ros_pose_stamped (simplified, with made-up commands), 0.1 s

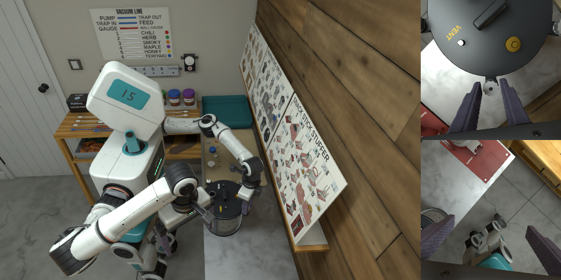R 359 -338 1294, 0 0 -100, -72 -70 0, 128. L 535 -50 1056, 0 0 -100, 38 93 0, 33. Base. Camera 481 -702 1997, -11 75 -66, 99 15 -1
right_pose: {position: {x: 0.3589, y: -0.3378, z: 1.2945}, orientation: {x: 0.921, y: -0.390, z: 0.000, w: 0.001}}
right_gripper: {position: 0.1280}
left_pose: {position: {x: 0.5350, y: -0.0496, z: 1.0558}, orientation: {x: 0.192, y: 0.981, z: -0.001, w: 0.001}}
left_gripper: {position: 0.0330}
base: {forward: 0.0000, left: 0.0000, turn_left: 0.000}

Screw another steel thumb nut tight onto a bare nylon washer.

right_pose: {position: {x: 0.3591, y: -0.3377, z: 1.2945}, orientation: {x: 0.921, y: -0.390, z: 0.000, w: 0.001}}
left_pose: {position: {x: 0.5351, y: -0.0495, z: 1.0557}, orientation: {x: 0.192, y: 0.981, z: -0.001, w: 0.001}}
left_gripper: {position: 0.0200}
base: {forward: 0.0001, left: 0.0000, turn_left: 0.000}
